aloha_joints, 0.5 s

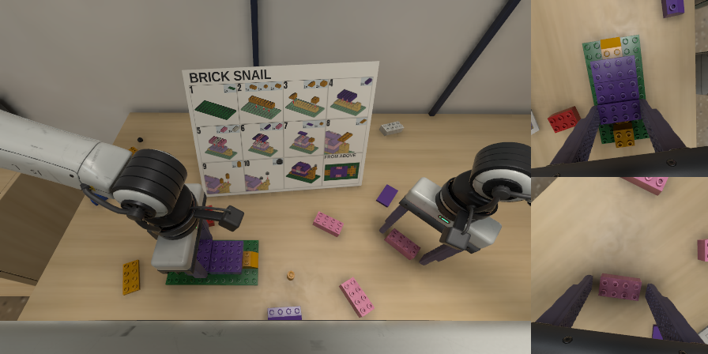R joints 66 76 -86 129 -107 78 -78, 321 -309 24, 0 0 -100, 73 68 0, 85. L joints 96 36 -115 134 -101 72 9, 287 127 50, 0 0 -100, -100 0 0, 62. Torso joints 323. Base. Head 0 54. Camera 143 0 522, 58 0 -81, 0 -100 0
[1.681, 0.632, -2.002, 2.342, -1.766, 1.250, 0.151, 0.49, 1.145, 1.327, -1.506, 2.250, -1.868, 1.365, -1.367, 0.67, 0.323, 0.000, 0.000, 0.000, 0.000, 0.949]

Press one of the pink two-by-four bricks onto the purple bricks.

[1.672, 0.627, -2.007, 2.335, -1.776, 1.246, 0.151, 0.41, 1.137, 1.321, -1.510, 2.241, -1.877, 1.357, -1.368, 0.26, 0.323, 0.000, 0.000, 0.000, 0.000, 0.949]
